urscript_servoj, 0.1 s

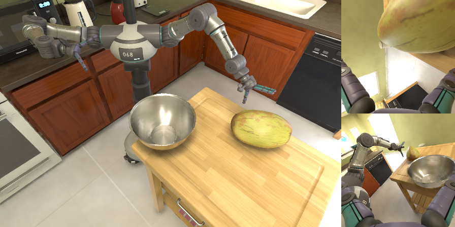R joints 145 63 49 113 18 -42 22, 308 -89 1239, 11 99 -7, 95 -13 -29, 83, tips 0 -73 78, 8 72 81, -8 72 81. L joints 143 29 -33 85 0 6 -1, 399 532 1070, 61 55 -58, -42 -39 -82, 83, tips 0 73 78, 8 -73 80, -8 -73 80. Torso joints 362. Camera 937 179 1621, -65 0 -76, 2 100 -1
servoj([2.5329, 1.0914, 0.8483, 1.9687, 0.3136, -0.7358, 0.3893]) # right
rq_move(0) # right
set_thumb([0.000, -0.073, 0.078]) # right
set_index([0.008, 0.072, 0.081]) # right
set_middle([-0.008, 0.072, 0.081]) # right
servoj([2.5023, 0.5106, -0.5676, 1.4852, 0.0066, 0.0970, -0.0153]) # left
rq_move(0) # left
set_thumb([0.000, 0.073, 0.078]) # left
set_index([0.008, -0.073, 0.080]) # left
set_middle([-0.008, -0.073, 0.080]) # left
set_torso([0.362])

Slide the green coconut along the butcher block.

set_thumb([0.000, -0.073, 0.079]) # right
set_index([0.008, 0.073, 0.080]) # right
set_middle([-0.008, 0.073, 0.080]) # right
servoj([2.4336, 0.5419, -0.5333, 1.4590, 0.0082, 0.1377, -0.0126]) # left
set_index([0.008, -0.073, 0.079]) # left
set_middle([-0.008, -0.073, 0.079]) # left
